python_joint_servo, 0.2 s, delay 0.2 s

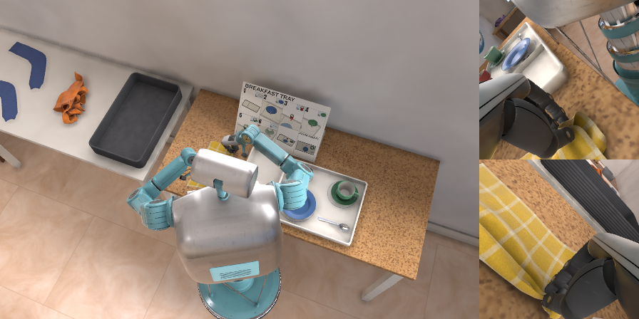R joints 40 21 -44 95 48 -69 -17, 489 -55 29, 0 0 -100, 50 86 0, 0, tips 15 32 123, 19 44 123, 5 44 124. L joints 40 27 -56 109 75 -84 -58, 316 46 27, -1 0 -100, 50 86 0, 0, tips 17 -39 122, 20 -54 123, 4 -44 124. Torso joints 309. Base. Camera -497 -30 1847, 46 -3 -89, -15 -99 -4
right.servo_j([0.697, 0.370, -0.760, 1.655, 0.837, -1.197, -0.290])
right.gripper.move(0.000)
right.move_thumb(0.015, 0.032, 0.123)
right.move_index(0.019, 0.044, 0.123)
right.move_middle(0.005, 0.044, 0.124)
left.servo_j([0.691, 0.474, -0.975, 1.894, 1.301, -1.463, -1.016])
left.gripper.move(0.000)
left.move_thumb(0.017, -0.039, 0.122)
left.move_index(0.020, -0.054, 0.123)
left.move_middle(0.004, -0.044, 0.124)
torso.move(0.309)
base.move(0.000, 0.000, 0.000)

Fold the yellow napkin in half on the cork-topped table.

right.servo_j([0.663, 0.404, -0.754, 1.676, 0.846, -1.177, -0.305])
right.move_thumb(0.017, 0.048, 0.118)
right.move_index(0.019, 0.035, 0.119)
right.move_middle(0.005, 0.040, 0.122)
left.servo_j([0.676, 0.448, -0.998, 1.882, 1.267, -1.443, -1.009])
left.move_thumb(0.017, -0.049, 0.118)
left.move_index(0.020, -0.048, 0.121)
left.move_middle(0.005, -0.040, 0.122)
